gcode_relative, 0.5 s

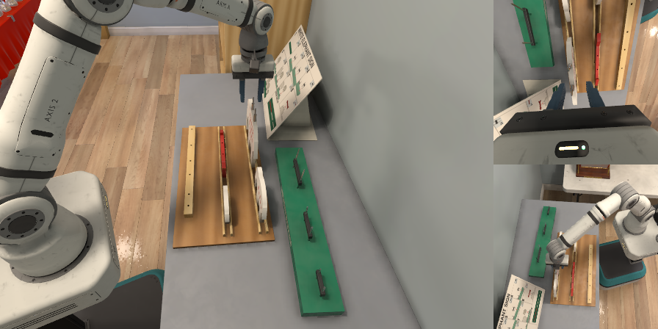R 636 193 248, 0 0 -100, -94 33 0, 40. Base. Camera 303 -446 732, 31 60 -73, 90 -43 3

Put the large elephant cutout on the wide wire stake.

G91 G1 X5.6 Y-1.9 Z-11.9
